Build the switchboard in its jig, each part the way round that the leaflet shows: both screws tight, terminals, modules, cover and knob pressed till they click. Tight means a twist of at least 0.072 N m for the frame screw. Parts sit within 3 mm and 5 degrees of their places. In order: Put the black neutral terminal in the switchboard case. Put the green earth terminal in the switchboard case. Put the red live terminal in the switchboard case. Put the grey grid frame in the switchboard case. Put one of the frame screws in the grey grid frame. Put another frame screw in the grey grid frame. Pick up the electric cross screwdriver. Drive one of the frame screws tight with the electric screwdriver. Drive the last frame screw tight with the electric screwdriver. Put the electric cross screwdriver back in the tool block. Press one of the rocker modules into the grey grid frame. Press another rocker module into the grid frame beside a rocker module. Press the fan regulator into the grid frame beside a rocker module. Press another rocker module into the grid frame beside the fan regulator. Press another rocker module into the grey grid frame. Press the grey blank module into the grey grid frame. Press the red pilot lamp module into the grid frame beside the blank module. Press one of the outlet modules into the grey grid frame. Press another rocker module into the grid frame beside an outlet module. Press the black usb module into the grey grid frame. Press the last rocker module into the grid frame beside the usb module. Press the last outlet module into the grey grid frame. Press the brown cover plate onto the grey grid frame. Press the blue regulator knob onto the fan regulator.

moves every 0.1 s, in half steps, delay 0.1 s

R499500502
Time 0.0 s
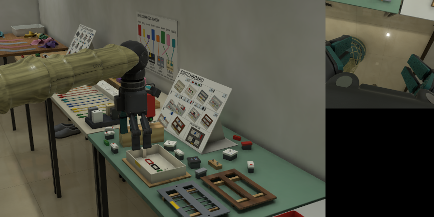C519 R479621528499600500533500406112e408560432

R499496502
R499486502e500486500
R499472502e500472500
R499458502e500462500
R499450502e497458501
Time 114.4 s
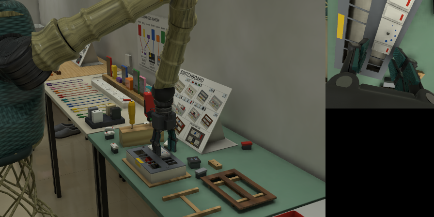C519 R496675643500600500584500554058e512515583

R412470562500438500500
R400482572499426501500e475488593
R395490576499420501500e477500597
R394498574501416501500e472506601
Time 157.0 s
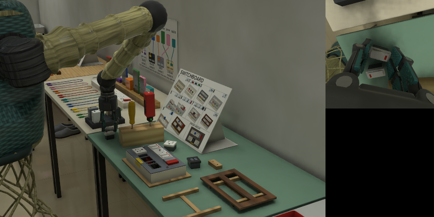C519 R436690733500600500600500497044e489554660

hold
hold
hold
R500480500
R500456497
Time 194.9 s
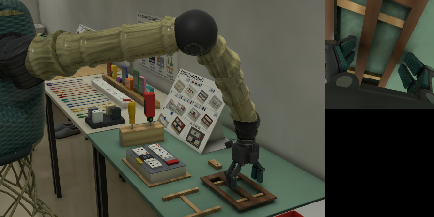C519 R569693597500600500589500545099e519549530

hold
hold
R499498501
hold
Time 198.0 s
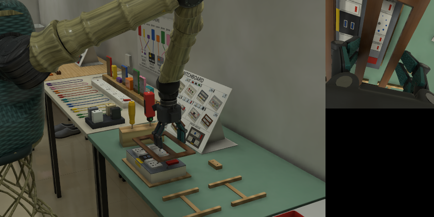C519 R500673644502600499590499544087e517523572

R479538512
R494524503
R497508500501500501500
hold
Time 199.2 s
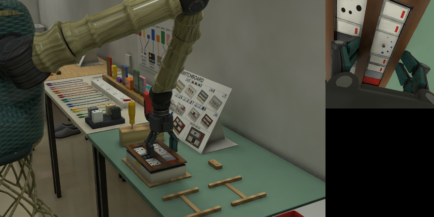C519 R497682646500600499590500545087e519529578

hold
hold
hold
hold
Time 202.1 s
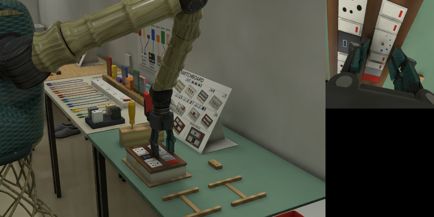C519 R497680646500600500590500545053e519527577

R499510501
R500510500e504512499
R499512499
R499516499500500500500
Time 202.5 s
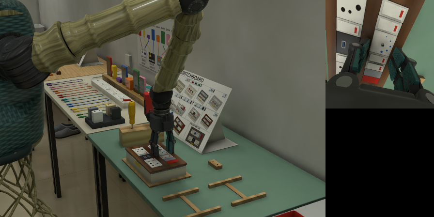C519 R497681646500600500589500545053e519529577

R499522499
R500524500
R499528499
R500530500
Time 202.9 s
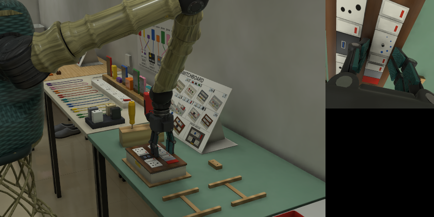C519 R497682646500600500589500545054e520529577

R501502501500500500497
hold
R500504500
hold
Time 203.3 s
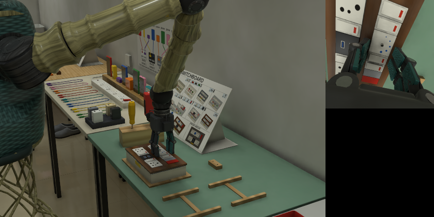C519 R497682647500600500589500545052e519528577

hold
hold
R497488500
R491472505500500500494
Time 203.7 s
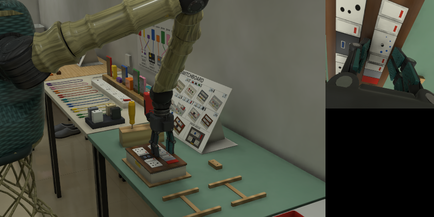C519 R497681646500600500589500545052e519527577

R475462529500500500496e490478515
R455464554500500500494e488484548
R435478576e486488580
R425490592e482498603
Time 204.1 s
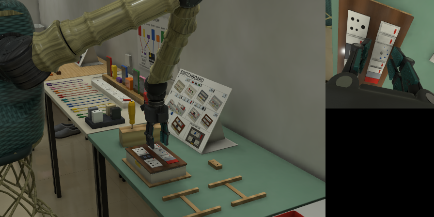C519 R488674657500600500590500545045e516523587

R420500596e479508611
R425506592e478514607
R435520576501498501500e481524596
R449530560e484530579
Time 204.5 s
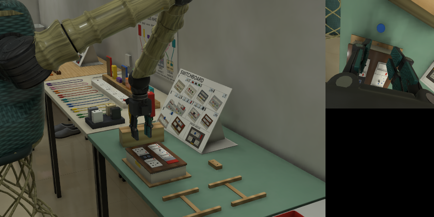C519 R473676676500600499589500545045e512526610

R472536535e493532551
R490534513e500528525
R499520501
hold
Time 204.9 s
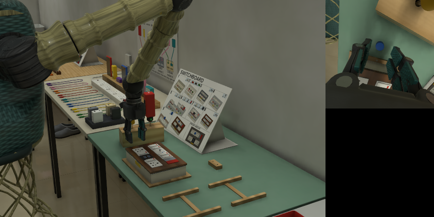C519 R469682681500600500589500545045e511531618

hold
hold
hold
R501502499
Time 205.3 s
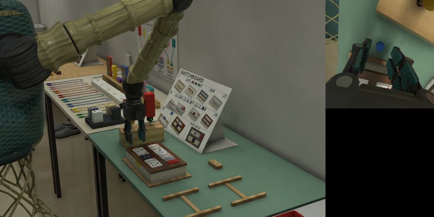C519 R469682681500600500589500545045e511531618

R501502499
hold
hold
R500518503
R499538504
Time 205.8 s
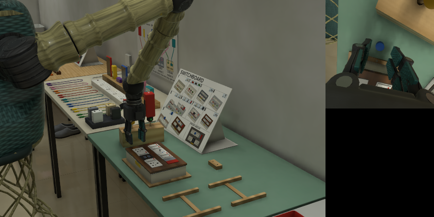C519 R469683681500600500589500545045e511532619

R500548503e502538523
R500544503500502500500e504536518
R500532500e501526516
R499518499500500500467e501516507
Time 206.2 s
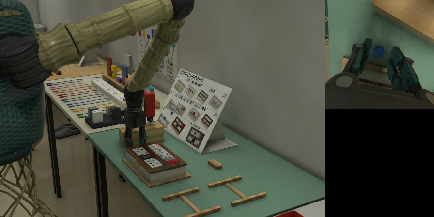C519 R469692681500600500589500545045e511539623

R497508500
hold
hold
hold
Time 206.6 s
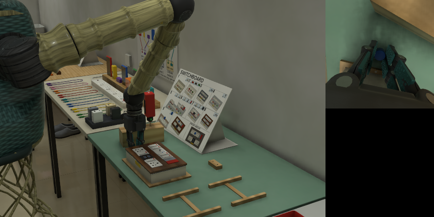C519 R469694681500600500589500545021e511541623

hold
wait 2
R500480500
R503458497
R512430486e501448458
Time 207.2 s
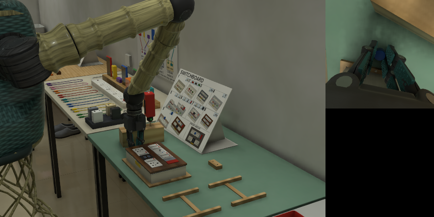C519 R469691681500600500589500545021e511537621

R522414471e506436431
R546418447e512436403
R565436423e516452384
R577456410e519466373
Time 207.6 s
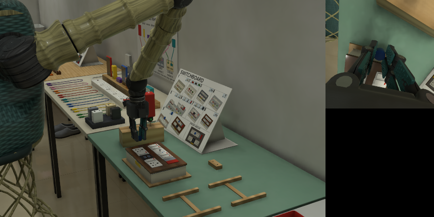C519 R476675673500600500589500545021e513524601

R578476408e518482377
R568496421499502499500e515498403
R554512437e510508432
R532524464
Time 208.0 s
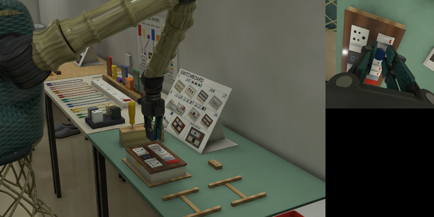C519 R491671655500600501590500544021e517522579

R512530486
R503522497
hold
hold
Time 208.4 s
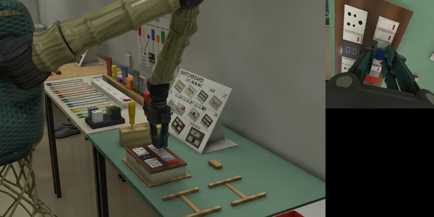C519 R494676652500600500590500544021e518524580

hold
hold
hold
hold
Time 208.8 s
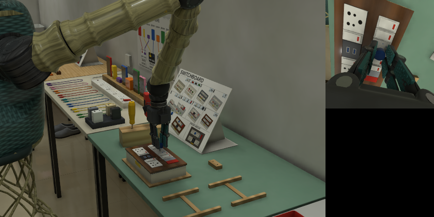C519 R495676651500600500590500544021e518524580

R499498501
hold
R499500501
hold
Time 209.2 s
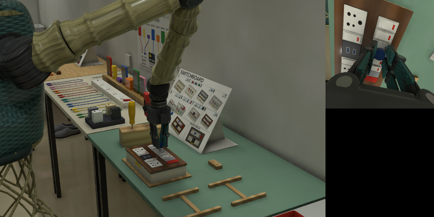C519 R494675652500600500590500544021e517524580

hold
R499506499
R499512499
R500514500
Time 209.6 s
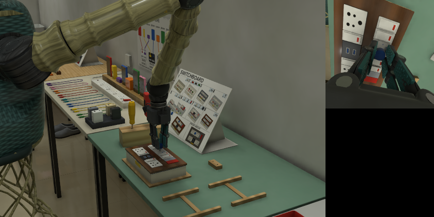C519 R494677651500600500590500544021e518525581

R500512503
R499506501
hold
hold
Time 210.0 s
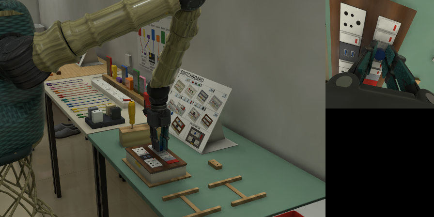C519 R494679651500600500590500544021e518526582

hold
R499502501
R499506501
R500508500
R500508500e504512499
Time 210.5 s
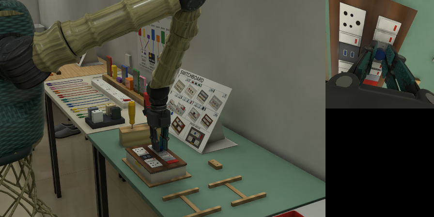C519 R494679651500600500590500544021e518527582

R500512500
R500514500
R499518501
R499520501
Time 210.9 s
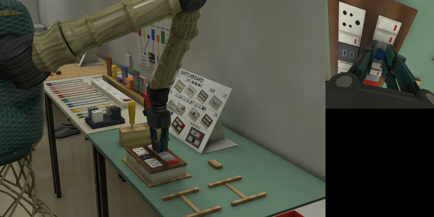C519 R494680651501600500590500544021e519527582

R499522501
R501500501
R499498501
R499498501
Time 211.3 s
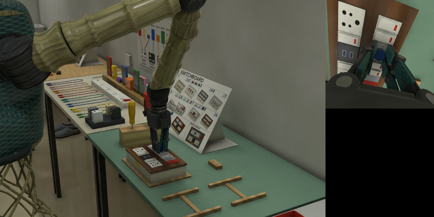C519 R495680651500600500590500544021e518527582

hold
hold
hold
hold
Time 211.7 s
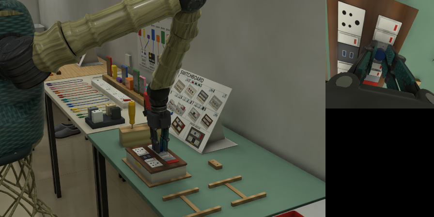C519 R495680652500600500590500544021e518527583

R497498500500500500515
hold
hold
hold
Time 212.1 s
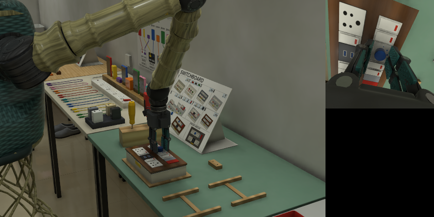C519 R494680652500600500590500544036e518527583

R500496500
R500480500
R500456500
R500428497e485456456
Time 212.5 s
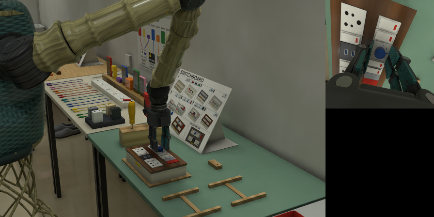C519 R494675651500600500590500544036e517524580

R503406492500500500516e481448435
R510394479e475444416
R518400466499500501534e472450408
R522422454e475466405
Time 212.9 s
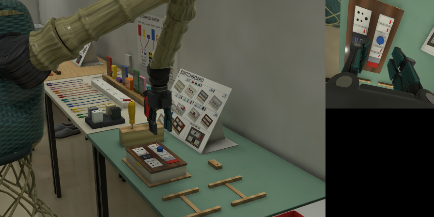C519 R496654647500600500590500544070e512512563

R525446451497500500540e482482412
R522466459497500500540e487490435
R515478472499500501531e491494456
R506490486e495498480
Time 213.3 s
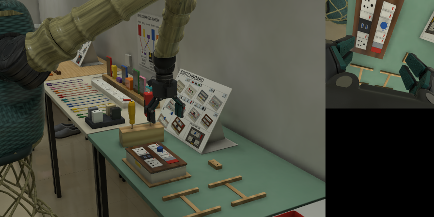C519 R501645639500600500589500545112e509510548

R500498497499500499500e499500496
Re500500503
hold
hold
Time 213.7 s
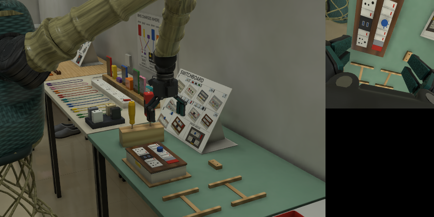C519 R501645638500600500589500545112e509510547

hold
hold
hold
hold
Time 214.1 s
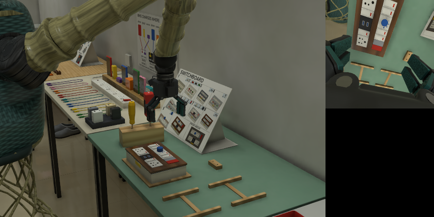C519 R501645638500600500590500545112e509510547

hold
hold
hold
hold
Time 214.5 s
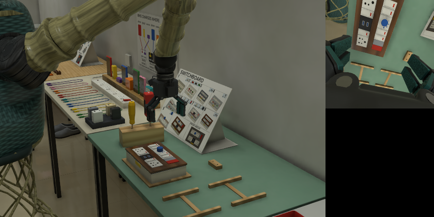C519 R501645638500600500589500545112e509510547

done
